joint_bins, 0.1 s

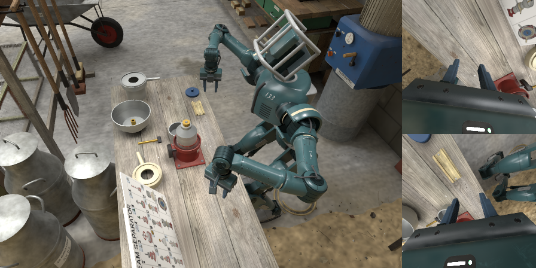R joints 115 68 -94 135 -69 96 -2, 300 -238 927, -1 1 -100, -94 34 1, 48. L joints 106 68 -91 99 -82 102 -109, 442 371 933, 2 0 -100, 64 -77 1, 44. Torso joints 261. Base. Camera 654 885 1854, -18 -65 -74, -97 25 1

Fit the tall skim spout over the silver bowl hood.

128 129 128 128 128 128 127 110 128 127 128 128 128 128 128 102 128 129 126 128
